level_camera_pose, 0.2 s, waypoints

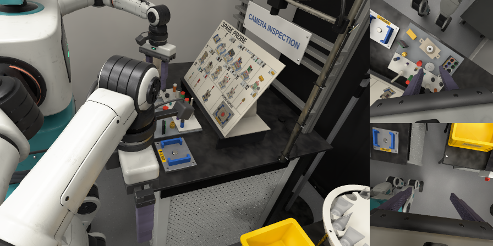R -53 429 283, 0 100 0, 36 0 -93, 128. L -64 523 882, -1 100 0, -87 -1 49, 52. Base. Camera 653, 6 63 78, 100 -9 0
R487607321500600500536500407128 L484631471499600500413499549052 B500500500

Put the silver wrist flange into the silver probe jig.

L486637473500600500431500573052
